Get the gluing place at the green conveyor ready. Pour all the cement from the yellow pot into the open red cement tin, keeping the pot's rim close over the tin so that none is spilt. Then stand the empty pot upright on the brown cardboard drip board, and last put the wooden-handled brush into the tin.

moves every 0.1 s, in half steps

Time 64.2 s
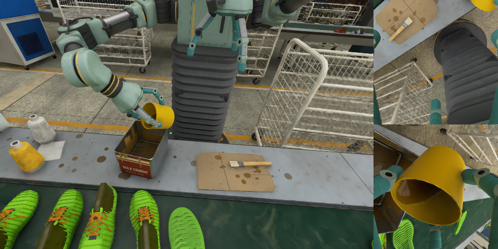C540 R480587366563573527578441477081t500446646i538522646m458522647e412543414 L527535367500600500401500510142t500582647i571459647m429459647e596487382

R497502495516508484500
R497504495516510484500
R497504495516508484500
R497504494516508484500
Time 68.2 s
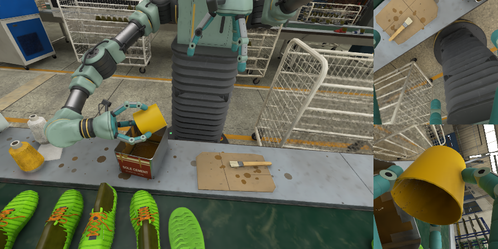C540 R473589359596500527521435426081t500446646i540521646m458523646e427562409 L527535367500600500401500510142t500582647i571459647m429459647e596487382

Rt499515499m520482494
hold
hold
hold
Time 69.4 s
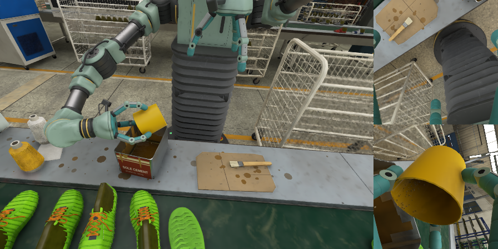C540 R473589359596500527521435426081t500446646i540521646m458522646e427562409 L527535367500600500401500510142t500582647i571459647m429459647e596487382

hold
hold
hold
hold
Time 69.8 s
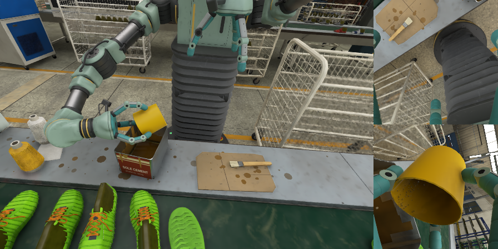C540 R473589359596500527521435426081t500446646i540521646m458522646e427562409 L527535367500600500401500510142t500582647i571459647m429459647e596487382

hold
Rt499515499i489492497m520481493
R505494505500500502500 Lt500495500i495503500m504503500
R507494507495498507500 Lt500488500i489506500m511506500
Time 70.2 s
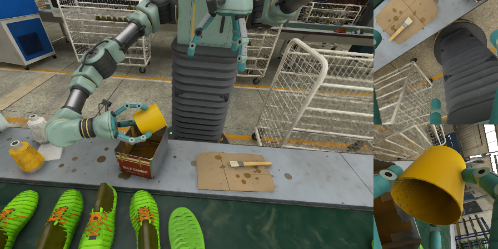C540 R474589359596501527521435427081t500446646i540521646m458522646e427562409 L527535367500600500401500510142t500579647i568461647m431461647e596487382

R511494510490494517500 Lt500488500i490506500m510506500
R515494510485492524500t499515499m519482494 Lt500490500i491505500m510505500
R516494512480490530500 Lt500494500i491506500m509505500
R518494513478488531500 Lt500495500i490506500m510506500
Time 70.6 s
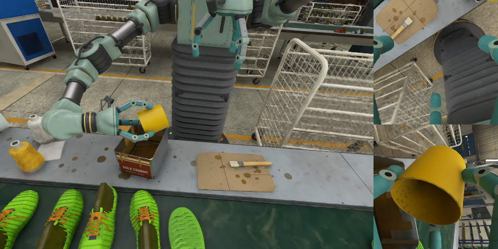C540 R476590361593518531535432435081t500446646i539521646m458522646e422559410 L527535367500600500401500510114t500566647i556468647m444468647e596487382

R518494513477488533500 L506502501t500495500i490506500m509506500
R518494515477486533500 L520518499498504500500t500494500i490505500m510506500
R516492514476486531500 L539538493498508500500t500493500i490505500m510506500
R516488514474486529500 L560558490496514499500t500492500i490506500m510505500
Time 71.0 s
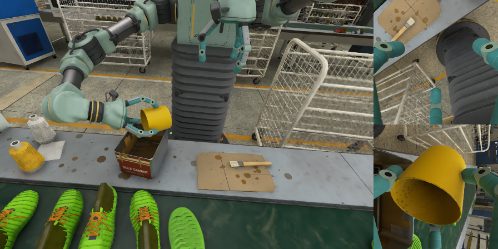C540 R478590363585539534552433448081t500446646i539521646m458522646e418553412 L530539366501600499401501512094t500560647i545474647m454474647e599489381

R516486512474486529500 L573572486496516499500t500491500i490506500m510506500
R514484514474486529500 L579578485496514499500t500491500i490506500m510506500
R514484514474486529500 L579580485498514500500t500491500i489506500m510506500
R516486512474488529500 L579580487496514499500t500491500i489506500m511506500
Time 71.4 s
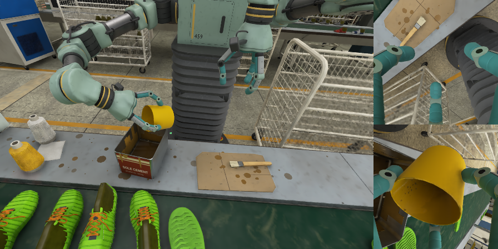C540 R480588365571562533570437467081t500446646i539521646m458522646e414547412 L546555362501600497403501523066t500548647i532481647m467481647e612497381

R523488507472488528500 L577582486496514497500t500488500i489506500m511506500
R535488499472490528500 L577582486496512497500t500488500i495503500m510505500
R547488492472490528500 L575584486498512500500t500487500i495503500m505503500
R562488486472490528500 L573586486496512499500t500487500i496502500m503502500
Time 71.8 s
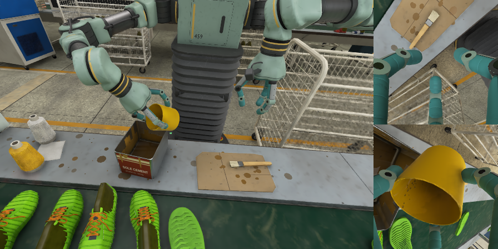C540 R486587364556579524583447482081t500446646i539521646m458522646e415542410 L560571360501600495405502531043t500533647i524486647m477487647e625507384

R573488482472490528500t499515500i490491498m520481494 L571588486496512499500t500495498i492505497m507504497
R582490479472490528500 L566588487496512499500t500485494i479512490m520512490
R584490477470490528500 L564590487498512500500t500496499i496503499m504502499
R586494474470490528500 L560592488496512497500t500488497i490506495m510506495
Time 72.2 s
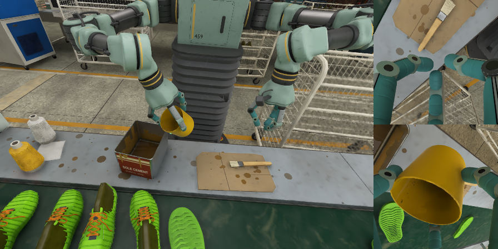C540 R499586360541590513591459495082t500445647i540521646m459522646e424536402 L571586357501600493407503537015t500522643i511494642m489494642e634517388

R586496474470490526500t499516499m519482494 L558594488496512497500t500504503i511494505m489493505
R584502473472490526500 L552598491496510499500
R582504473470490528500 L544596492498508500500t500506503
R579508473470490528500 L533586494
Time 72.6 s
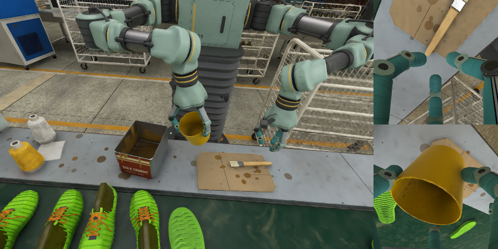C540 R516587353522598495597479509081t500445646i540521646m459522646e440531392 L581607354501600492410505544032t500525646i520488646m480488646e640527391

R572512476470492528500 L521568497
R564520479472492528500 L510538499m499500500
R557524480470492528500 L502514502
R549530481470490526500
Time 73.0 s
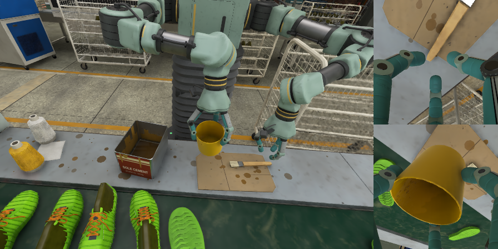C540 R527591349506598480599497516081t500445646i540521646m459522646e458527386 L584614354501600492410505544034t500525647i521488647m479487646e641532392

R543540484470490526500
R538560485474492525500
R534578489479494521500
R523586491486496512500
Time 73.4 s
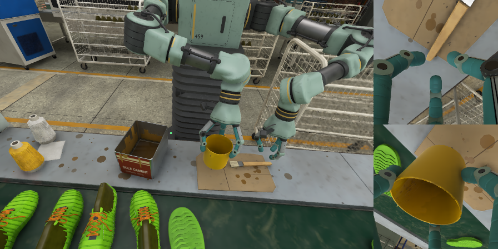C540 R534602345492593464597516520081t500445646i540521646m459522646e473530384 L584614354501600492410505544034t500525647i521488647m478488646e641532392

R512582498
R502568500
R500552502
R498534502
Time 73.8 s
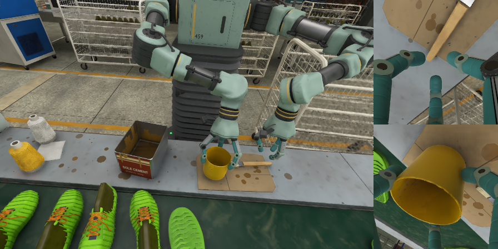C540 R536616344491592461596518520081t500445646i540521646m459522646e477539385 L583614354501600492410505544034t500525647i521488647m478488646e640532392

R499520504
R499508504
hold
hold
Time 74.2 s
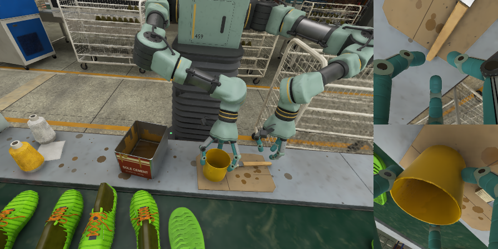C540 R536618344491592461596518520082t500445646i540521646m459522646e477542385 L583614354501600491410505544034t500525647i521488647m478488646e641532392

hold
hold
L497496504
L497494504
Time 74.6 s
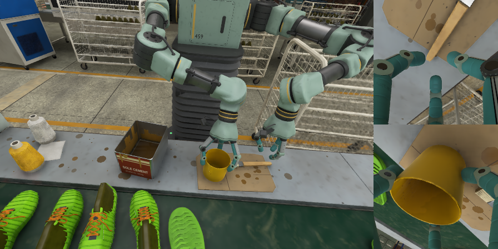C540 R536618344491592461596518520082t500445646i540521646m459522646e477542385 L583614354501600492410505544034t500525647i521488647m478488646e640532392

hold
hold
hold
R496502501t499511500i492494499m514488497
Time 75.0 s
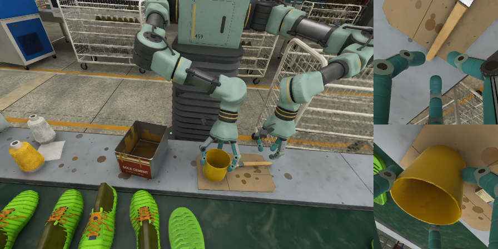C540 R536618344491592461596518520082t500445646i540521646m459522646e477542385 L583613354501600492410505544034t500525647i521488647m478488646e641532392

R494504499t500503500i498498500m504496500
Rt500499500i501500500m499500500
Rt500498500i502501500m498501500
Rt500497500i503501500m498501500
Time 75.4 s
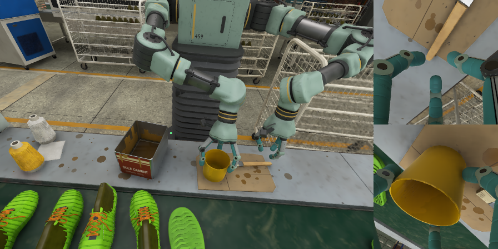C540 R536619344491592461596518521087t500442646i542522646m456523647e477542386 L583613354501600492410505544034t500525647i521488647m478488646e641532392

R498496502t500496500i505502500m496502500
R499470504t500487500i516510500m486510500
R503440508t500484500i518512500m484511500
R504408515t500491500i514510500
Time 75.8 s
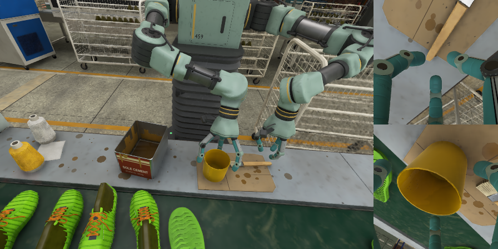C540 R536613344491592461596518521118t500428646i557531647m443532647e476539385 L583613354501600492410505544034t500525647i521488647m478488646e641532392

R501394522t500499500i506505500m494504499
R490396531502502500500t500503500
R473412535m500501500
R439442532504506501500t500501500
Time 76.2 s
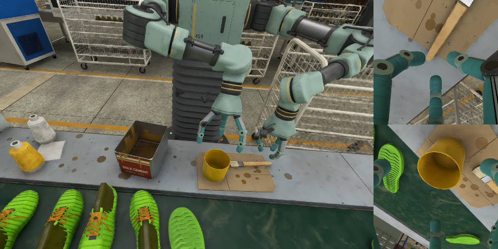C540 R534595349491592462596518520123t500430647i560534647m440534647e473526384 L583613354501600492410505544034t500525647i521488647m478488646e641532392

R406466523504510499500e418466509
R386484519506512499500e397480516
R380488518506510499500
R380490520506510499500
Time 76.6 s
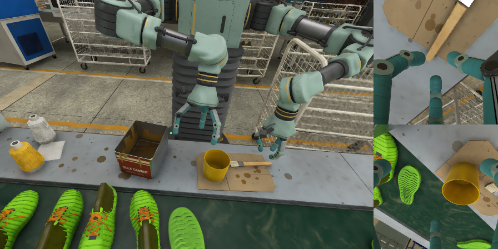C540 R513592353489593466598517514123t500431647i560534647m440535647e455521387 L583613354501600492410505544034t500525647i521488647m478488646e640532392

R382490518504510499500
R382492518504508499500
R382494518504508499500
R380494518504508499500
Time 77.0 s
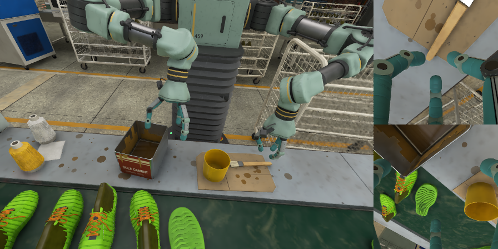C540 R494591356488594468598515510123t500431647i560534647m440535647e435520394 L583613354501600492410505544034t500525647i521488647m478488646e641532392

R380496520504508499500
R380496520504508499500e413492563
R382496518504508501500e421492564
R382496518504506501500
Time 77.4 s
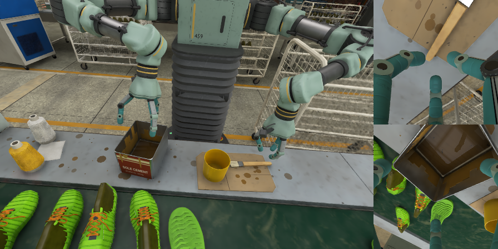C540 R469591359488595472599514504123t500431647i560534647m440535647e417519406 L583613354501600492410505544034t500525647i521488647m478488646e641532392

R382498518504506501500
R382498520504506499500
R382498518502508498500
R382498518502508498500
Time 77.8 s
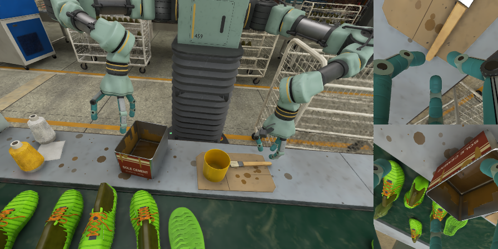C540 R447591363488596475599513501123t500431647i560534647m440535647e404520421 L583613354501600492410505544034t500525647i521488647m478488646e641532392

R385498516502506500500e454500570
R397500516502504500500e463500562
R411500514502504500500e473496551
R434500513502504500500e481500538
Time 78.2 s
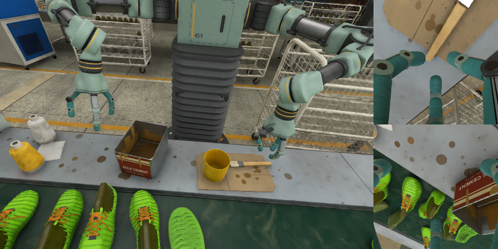C540 R428591365487596476599513498123t500431647i560534647m440535647e395520434 L583613354501600491410505544034t500525647i521488647m478488646e640531392

R454498510e489504523
R477496505
R492498503
hold
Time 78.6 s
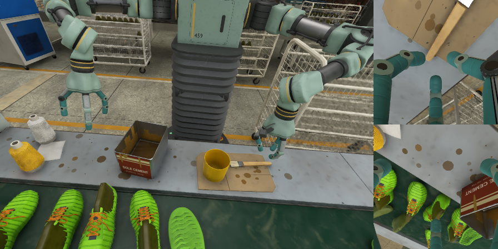C540 R424591366487596477599513497123t500431647i560534647m440535647e394520438 L583613354501600492410505544034t500525647i521488647m478488646e640531392

hold
hold
hold
hold
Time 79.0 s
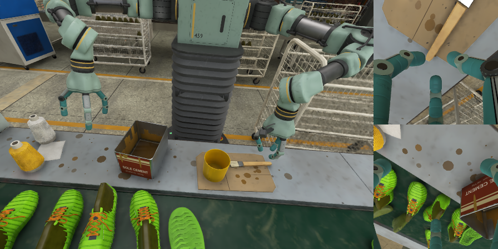C540 R424591366487596477599513497123t500431647i560534647m440535647e394520438 L583613354501600492410505544034t500525647i521488647m478488646e640531392

R500498500
R498498498
hold
hold
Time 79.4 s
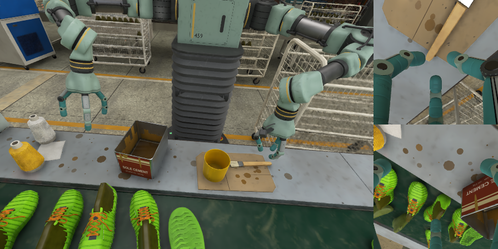C540 R423591365487596477599513497123t500431647i560534647m440535647e394520437 L583613354501600492410505544034t500525647i521488647m478488646e640531392

hold
L502524502
L502550502
L502566502
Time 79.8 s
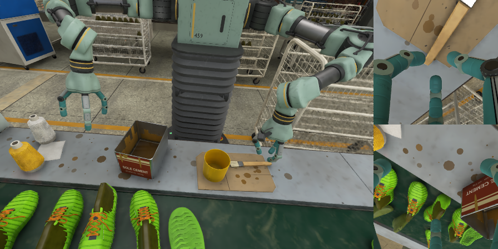C540 R423591365487596477599513497123t500431647i560534647m440535647e394520437 L583618354502600492410505544034t500525647i521488647m478488646e640534392

L502562502
L502548502
L502532502
L500514502
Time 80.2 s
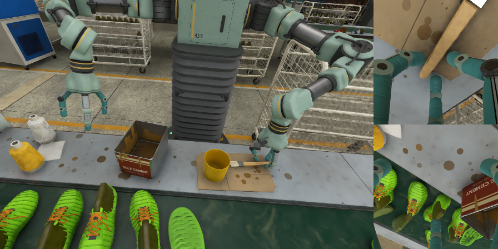C540 R423591365487596477599513497123t500431647i560534647m440535647e394520437 L583628354502600492410505544034t500525647i521488647m478488646e638540392

L500504500
hold
hold
L502498502
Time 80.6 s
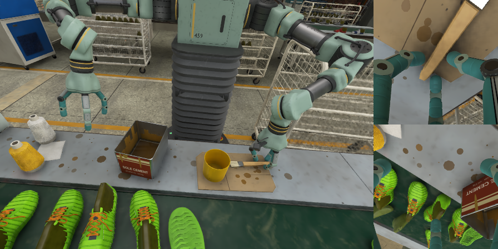C540 R423591365487596477599513497123t500431647i560534647m440535647e394520437 L583628354501600492410505544034t500525647i521488647m478488646e638540392

hold
hold
hold
L504498503
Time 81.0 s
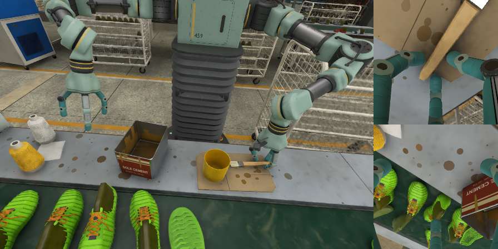C540 R423591365487596477599513497123t500431647i560534647m440535647e394520437 L583628354501600492410505544034t500525647i521488647m478488646e638540392

hold
hold
hold
Li497502500
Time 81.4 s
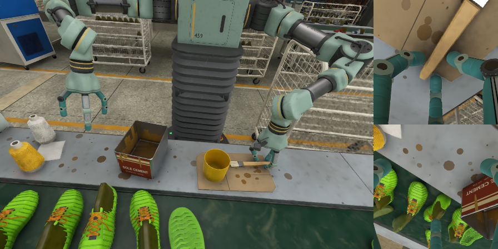C540 R423591365487596477599513497123t500431647i560534647m440535647e394520437 L584628354501600492410505544034t500525647i521488647m478488646e638540392

hold
hold
Li497501500
Li497501500
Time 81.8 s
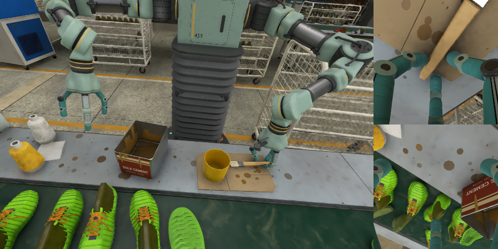C540 R423591365487596477599513497123t500431647i560534647m440535647e394520437 L584628354501600492410505544032t500525647i518490647m478488646e638540392

Li497501500
Li497502500
Li497502500
hold
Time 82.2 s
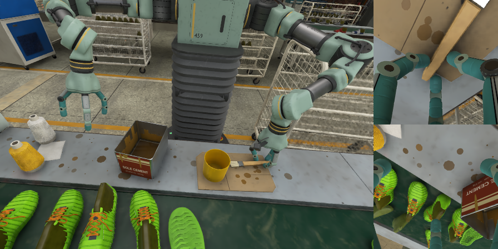C540 R423591365487596477599513497123t500431647i560534647m440535647e394520437 L584628354501600492410505544029t500525647i515491647m478488646e638540392

Li497502500
hold
hold
Li497502500
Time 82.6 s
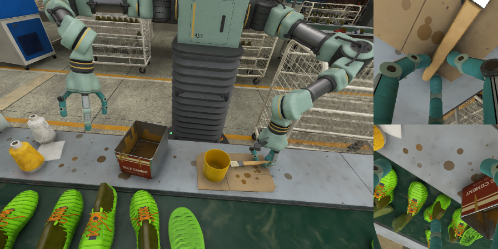C540 R423591365487596477599513497123t500431647i560534647m440535647e394520437 L584628354501600492410505544029t500525647i514492647m478488646e638540392

L500496502
hold
hold
Lt500499499
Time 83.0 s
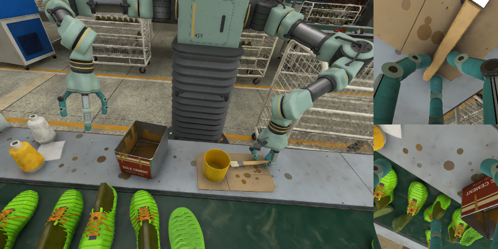C540 R423591365487596477599513497123t500431647i560534647m440535647e394520437 L584628354501600492410505544028t500525647i513492648m478488647e638540392

hold
hold
Li497502500
hold
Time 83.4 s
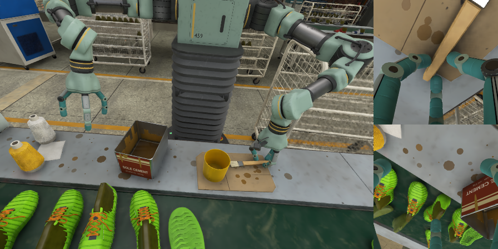C540 R423591365487596477599513497123t500431647i560534647m440535647e394520437 L584628354501600492410505544028t500525646i513492649m478488647e638540392

hold
hold
hold
hold
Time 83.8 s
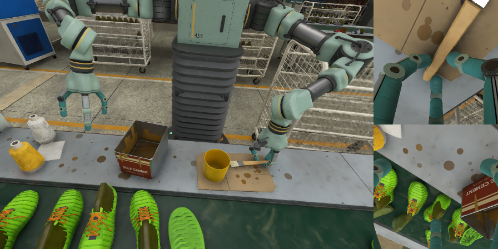C540 R423591365487596477599513497123t500431647i560534647m440535647e394520437 L584628354501600491410505544028t500525646i513492649m477488647e638540392

hold
hold
hold
L502482502
